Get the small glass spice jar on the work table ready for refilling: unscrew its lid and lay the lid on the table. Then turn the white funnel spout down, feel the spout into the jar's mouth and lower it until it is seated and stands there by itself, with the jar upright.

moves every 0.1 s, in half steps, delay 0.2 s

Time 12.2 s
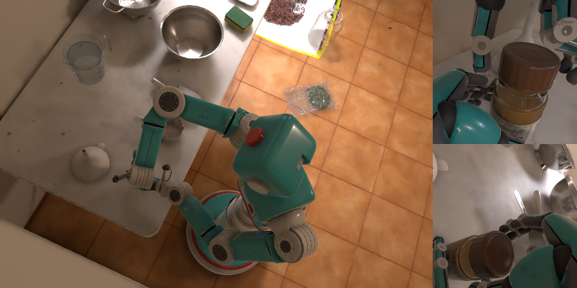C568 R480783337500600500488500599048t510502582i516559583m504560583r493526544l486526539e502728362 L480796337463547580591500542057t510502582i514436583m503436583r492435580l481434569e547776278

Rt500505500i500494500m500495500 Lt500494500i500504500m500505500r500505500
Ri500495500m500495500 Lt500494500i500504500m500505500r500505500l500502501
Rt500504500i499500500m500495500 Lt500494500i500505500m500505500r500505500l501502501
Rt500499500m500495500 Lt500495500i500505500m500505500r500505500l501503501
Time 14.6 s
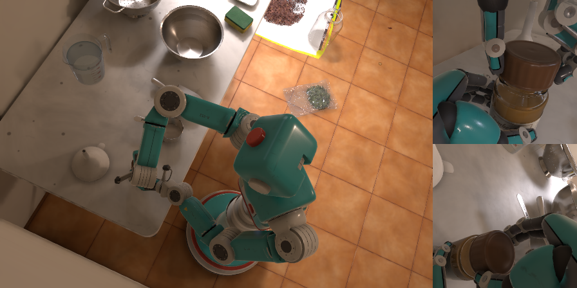C568 R481783337500600500478500598030t511510582i513552583m502549582r494528537l486528534e502728363 L480796337463547580591501541035t511491582i512446583m503445582r492447580l482450572e547776278

R504502500500412500500t501543474m502478489
R504502500499400498500t497542475i502472490 L504504500
R504502498499394498500e534518566
R503502496500394500500t488540475i503471488m502481491 Lt500458474i502529491r500506499
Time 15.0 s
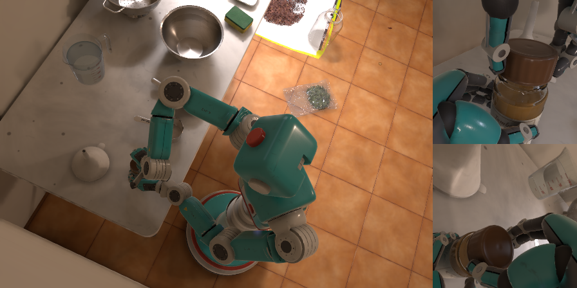C568 R481783337500600500430500572027t523513581i510552582m501546582r494528537l486528534e505727369 L480796336462547580591501542035t514490582i512445583m503445582r492448580l482450572e547776279

R505502497498392501500
R505502497497392499500t486538475i503470487
R504502498499392498500t491542474i500472490m499481491
R504504500499396498500t499545473i498477492
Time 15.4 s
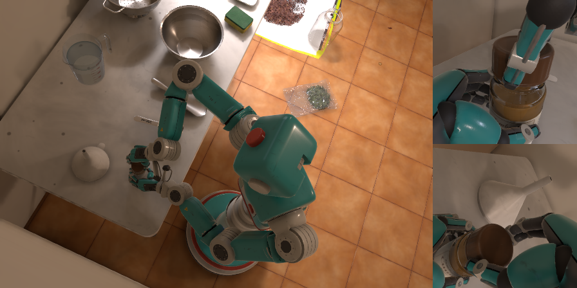C568 R481783337500600500400500503030t517510582i514551582m505547582r494528537l486528534e514731383 L480796336462548579590501543034t514491582i523448582m503446582r492448579l482450572e547777278

R504502500499400498500t505544475i496479493
R503502501500404500500t513540478m493476490 Lt502454474m500513497r501505500
R502500504500406500500t519537480m493473487
R502498504500408500500t522536480i494479493
